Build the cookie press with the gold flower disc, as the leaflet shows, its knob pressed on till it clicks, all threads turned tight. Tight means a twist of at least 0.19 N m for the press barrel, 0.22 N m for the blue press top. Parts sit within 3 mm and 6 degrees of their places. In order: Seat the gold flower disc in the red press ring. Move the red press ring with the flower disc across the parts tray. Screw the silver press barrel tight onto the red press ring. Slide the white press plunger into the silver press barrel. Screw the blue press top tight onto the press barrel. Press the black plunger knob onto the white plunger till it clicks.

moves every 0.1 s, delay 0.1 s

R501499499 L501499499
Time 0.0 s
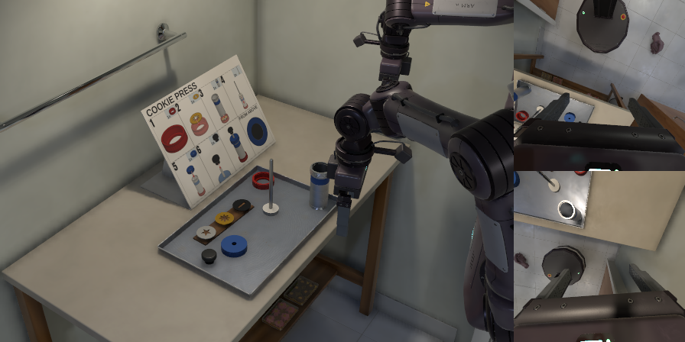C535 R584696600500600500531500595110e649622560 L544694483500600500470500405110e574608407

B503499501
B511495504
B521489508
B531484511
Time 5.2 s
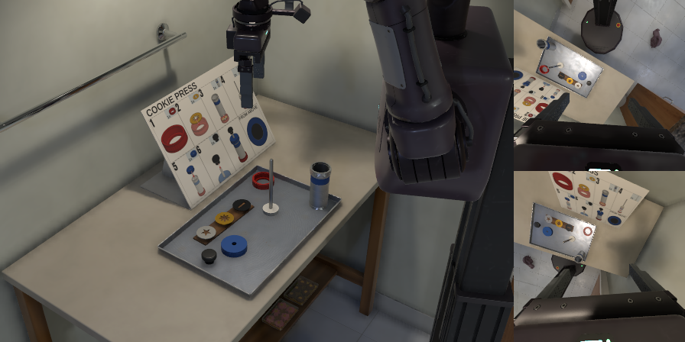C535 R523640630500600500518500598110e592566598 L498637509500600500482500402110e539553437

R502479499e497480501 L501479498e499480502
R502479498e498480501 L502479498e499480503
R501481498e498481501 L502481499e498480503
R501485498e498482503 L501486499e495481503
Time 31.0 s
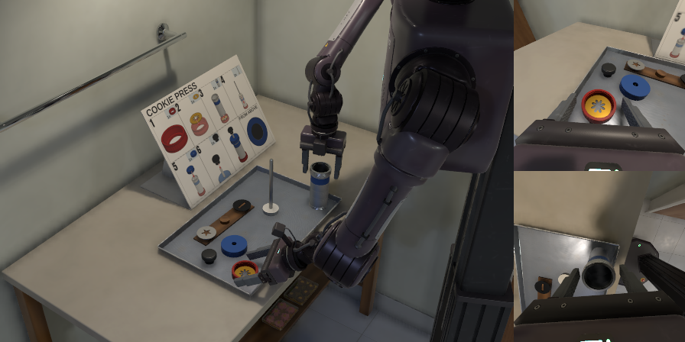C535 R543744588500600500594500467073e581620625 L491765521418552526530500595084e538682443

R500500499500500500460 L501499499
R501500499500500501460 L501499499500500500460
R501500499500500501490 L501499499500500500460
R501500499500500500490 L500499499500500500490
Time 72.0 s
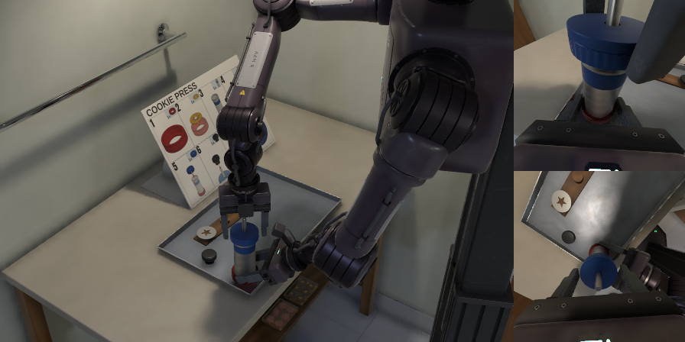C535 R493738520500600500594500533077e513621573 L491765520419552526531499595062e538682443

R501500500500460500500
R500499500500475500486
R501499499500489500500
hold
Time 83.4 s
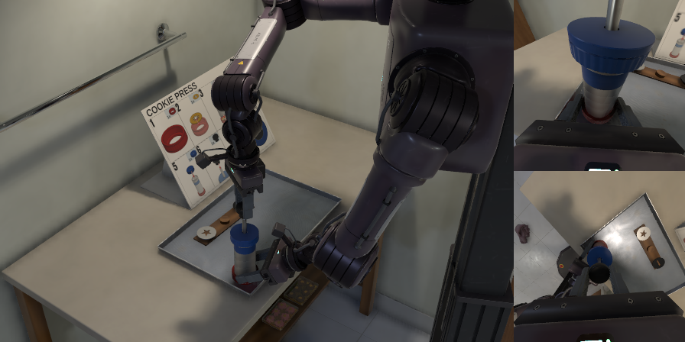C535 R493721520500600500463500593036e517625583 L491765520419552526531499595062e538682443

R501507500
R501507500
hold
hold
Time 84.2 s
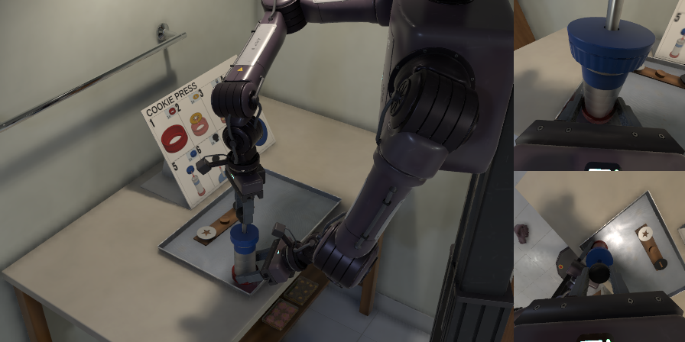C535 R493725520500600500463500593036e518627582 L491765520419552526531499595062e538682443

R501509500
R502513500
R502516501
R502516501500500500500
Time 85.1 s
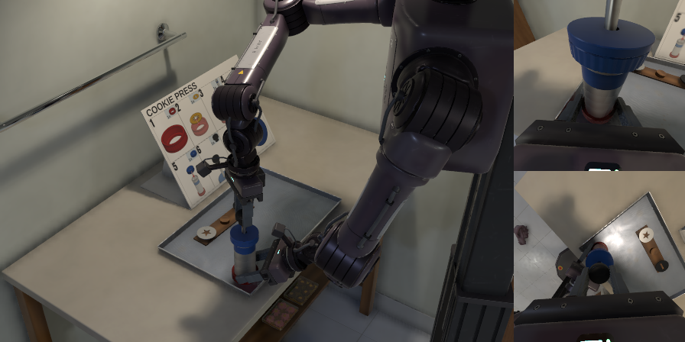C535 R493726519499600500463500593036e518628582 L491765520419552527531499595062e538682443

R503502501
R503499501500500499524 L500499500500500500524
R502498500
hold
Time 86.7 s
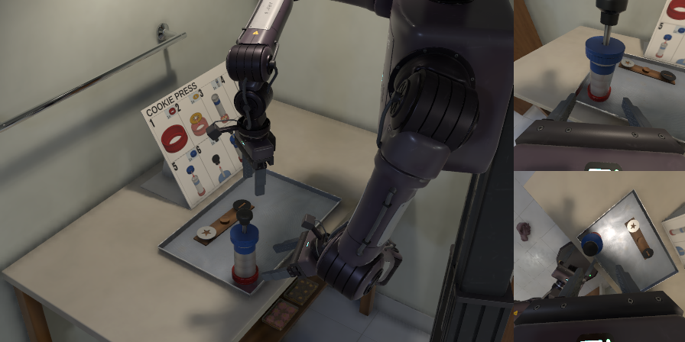C535 R500706530500600500463500593060e523610594 L510754515419552527531499595086e541683436

R507495508 L508495497
R502499501 L502498498
hold
R500500499
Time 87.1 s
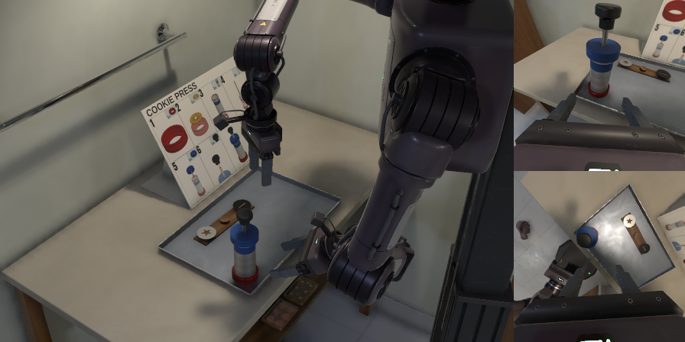C535 R502705532500600500463500593060e524610596 L512752514419552527531499595086e543684435

hold
hold
L502499500
L502499500
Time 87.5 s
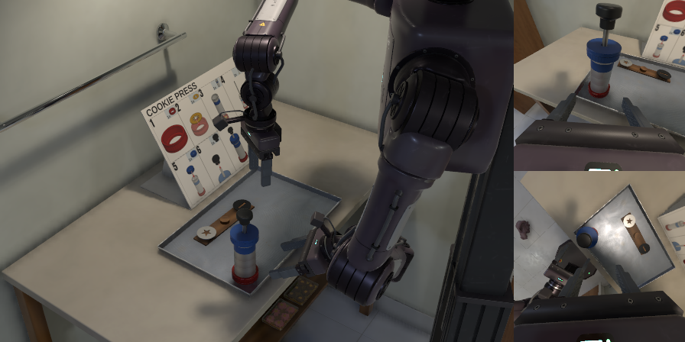C535 R502705532500600500463500593060e524610596 L512752514419552526531499595086e543684435

hold
hold
hold
hold
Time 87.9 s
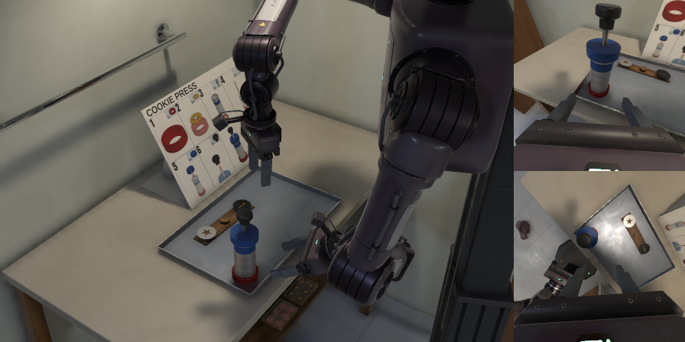C535 R502705532500600500463500593060e524610596 L512752514419552526531499595086e543684435

hold
hold
hold
hold
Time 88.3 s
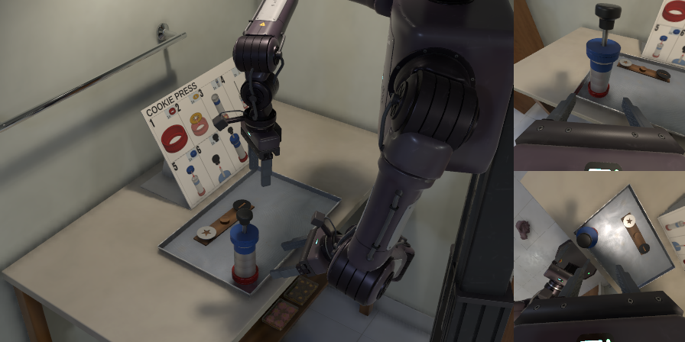C535 R502705532500600500463500593060e524610596 L512752514419552527531499595086e543684435

done
